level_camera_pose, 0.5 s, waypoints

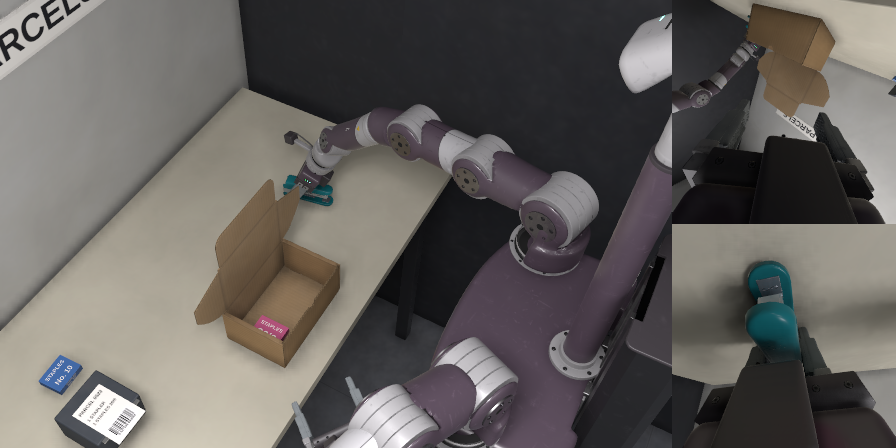R -98 1378 1247, -44 88 15, -33 0 -94, 41. L -22 1234 613, -37 7 93, -91 18 -37, 94. Base. Camera 1395, 0 77 64, 100 0 0
R475844562456588515467500406041 L495809403463507593409518463094 B500500500

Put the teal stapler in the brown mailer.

R476840560456589515468500405024 L491808405475506597403499475088
